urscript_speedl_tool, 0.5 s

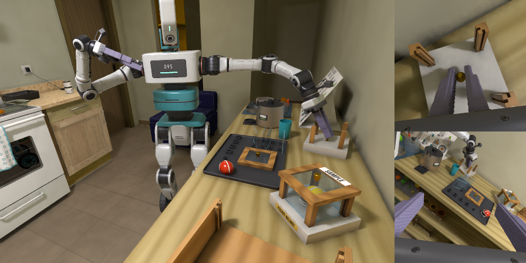R -290 74 992, 91 39 -15, -2 -33 -95, 128. L 533 383 798, 37 85 -38, -72 0 -70, 17. Base. Camera 446, -2 39 92, 100 6 0

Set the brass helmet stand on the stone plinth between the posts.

speedl(in_tool([0.000, 0.000, 0.000, 0.00, 0.00, 0.00]), a=5) # right
rq_move(0) # right
speedl(in_tool([-0.013, 0.000, 0.019, 0.00, 0.00, 0.00]), a=5) # left
rq_move(200) # left
set_base([0.000, 0.000, 0.000])
